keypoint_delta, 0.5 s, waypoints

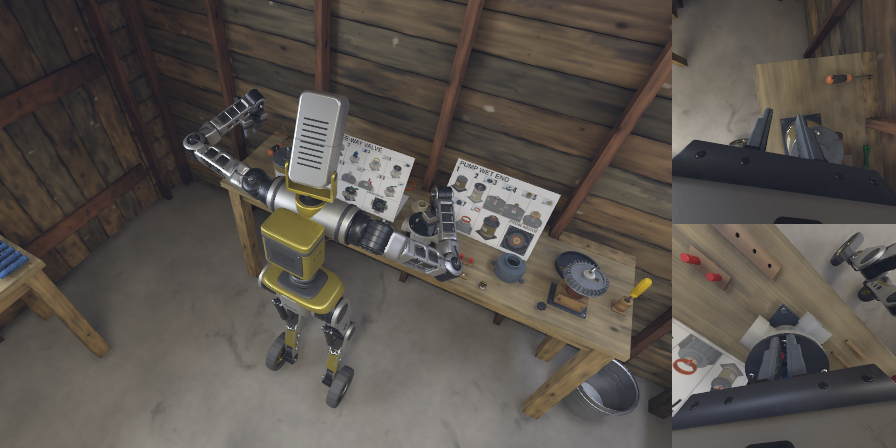R 421 1237 1075, 1 100 0, -91 1 -42, 9. L -340 1039 1450, -25 93 28, 75 0 66, 32. Base. Camera 1352, 2 75 67, 100 -2 0

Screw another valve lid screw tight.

R499501500499500523501500476 L500500500 B500500500
